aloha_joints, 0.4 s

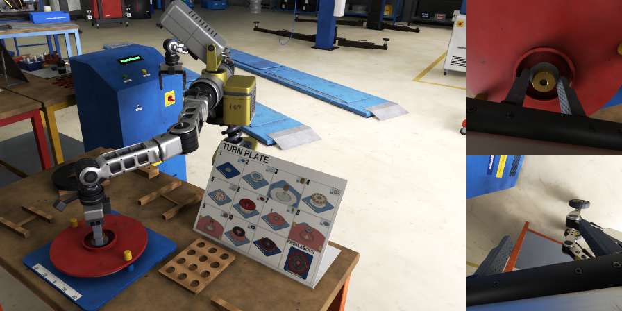R joints 93 78 -76 122 -80 104 -59, 341 -322 182, 1 0 -100, -97 -26 0, 104. L joints 95 103 -99 59 -88 85 167, 198 730 69, 0 0 -100, 52 -86 0, 43. Torso joints 414. Base. Camera -359 1551 793, 18 -87 -45, -98 -21 1
[1.653, 1.789, -1.735, 1.025, -1.542, 1.490, 2.919, 0.39, 1.627, 1.353, -1.325, 2.137, -1.402, 1.815, -1.030, 0.95, 0.414, 0.000, 0.000, 0.000]

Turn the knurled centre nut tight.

[1.698, 1.791, -1.764, 1.027, -1.559, 1.497, 2.371, 0.00, 1.625, 1.354, -1.326, 2.138, -1.404, 1.813, -1.030, 0.95, 0.415, 0.000, 0.000, 0.000]
